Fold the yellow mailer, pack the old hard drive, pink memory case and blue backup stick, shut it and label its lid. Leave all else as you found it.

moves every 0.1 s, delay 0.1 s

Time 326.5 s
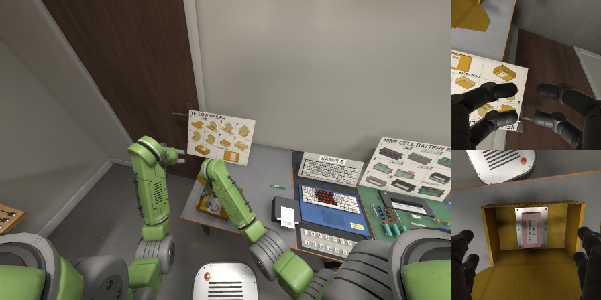C549 R492672327501600499406501533126t518425646i518574647m482573647r482426647e537630266 L443629355496582557400501492019t519518630i518483630m482483630r482517630e453632265

B467456441
B469458444
B474464453
B483476467
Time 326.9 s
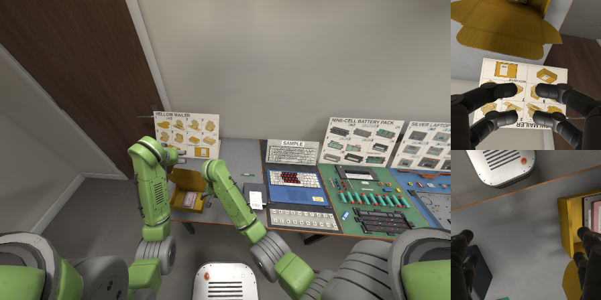C548 R489672327499600500406499533126t518425646i518574647m482573647r482426647e532630267 L442627355495582557400499492019t519517630i518482630m482483630r482517630e447632267

B492489484
hold
hold
hold
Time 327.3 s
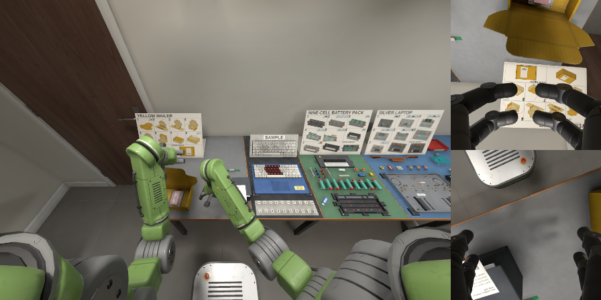C548 R489672328500600500406500533126t518425646i518574647m482573647r482426647e532630269 L441627356495582557400499492019t519517630i518483630m482483630r482517630e448632268

hold
hold
hold
hold
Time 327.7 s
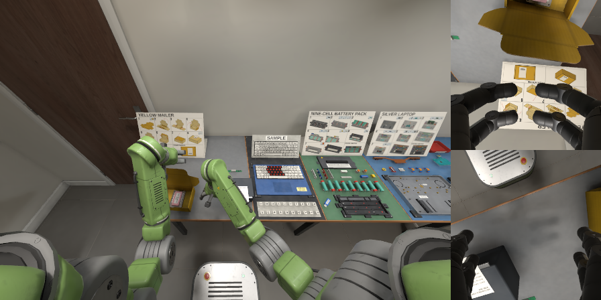C548 R490672327500600500406500533126t518425646i518574647m482573647r482426647e534630267 L443628356495582557400500492019t519517630i518483630m482483630r482517630e450632267

hold
hold
R519488501500504500500t500503500i500498500m500498500r500502500
R540476501500508500500t500509500i500492500m500493500r500508500
